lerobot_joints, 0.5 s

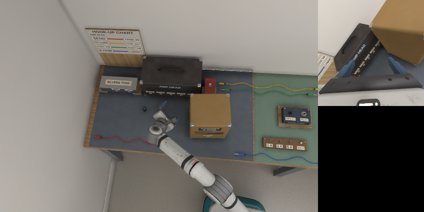R joints -59 38 65 124 -67 126, 563 518 244, 79 -17 -59, -51 -72 -48, 100. Torso joints 340. Base. Camera 105 351 1609, 32 16 -93, 21 -97 -10
{"j1.pos": -59.4, "j2.pos": 37.8, "j3.pos": 64.9, "j4.pos": 124.3, "j5.pos": -67.5, "j6.pos": 125.9, "grip.pos": 91, "t1.pos": 339.8, "forward.pos": 0.0, "left.pos": 0.0, "turn_left.pos": 0.0}

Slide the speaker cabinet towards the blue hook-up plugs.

{"j1.pos": -54.0, "j2.pos": 54.2, "j3.pos": 50.6, "j4.pos": 139.9, "j5.pos": -88.2, "j6.pos": 140.7, "grip.pos": 91, "t1.pos": 339.8, "forward.pos": 0.0, "left.pos": 0.0, "turn_left.pos": 0.0}
